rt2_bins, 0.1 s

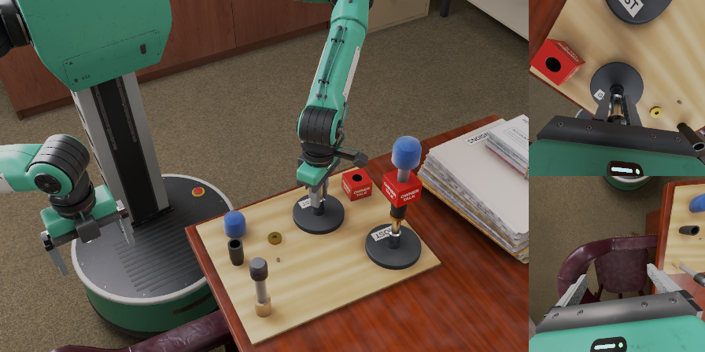R 651 -224 247, 0 0 -100, 0 100 0, 110. L 615 264 69, 0 0 -100, 45 -90 0, 24. Camera 1372 -248 1036, -64 32 -70, 50 86 -6

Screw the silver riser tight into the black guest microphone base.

0 128 128 128 128 128 128 0 128 128 128 128 128 85 229
